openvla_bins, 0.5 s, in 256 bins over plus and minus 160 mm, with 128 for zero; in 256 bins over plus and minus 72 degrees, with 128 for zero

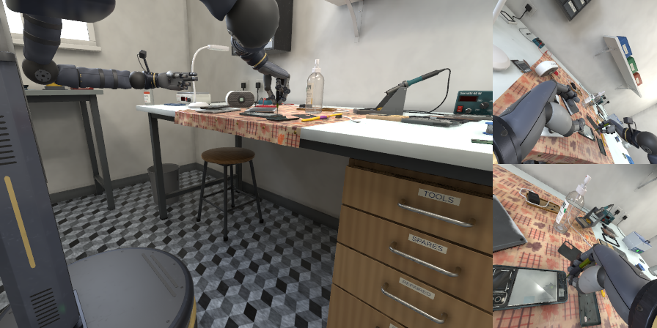R 106 -217 853, 11 90 42, 94 -23 24, 2, tips 15 38 124, 24 57 126, 6 52 125, -10 43 55, -22 42 51. L -228 -356 1013, 85 15 -50, -53 25 -81, 35, tips 15 -22 124, 24 -72 125, 6 -72 125, -10 -40 66, -22 -39 59. Base. Camera 856, 0 -96 -29

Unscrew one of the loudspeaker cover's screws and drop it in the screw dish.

128 129 128 128 128 128 0 127 127 128 129 129 128 127 128 128 128 128 128 128 128 128 128 128 128 128 128 128 92 128 128 128 128 128 128 128 128 128 128 128 128 128 128 128 128 128 128
